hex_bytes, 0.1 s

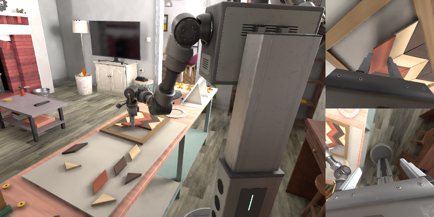R 352 70 1050, 0 100 0, 100 0 9, 110. L -178 560 1112, 0 100 0, -32 0 95, 43. Base. Camera 621, 1 38 93, 100 -4 0

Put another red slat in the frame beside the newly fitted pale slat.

8008008008008008000007F8801815800800800A95800800800
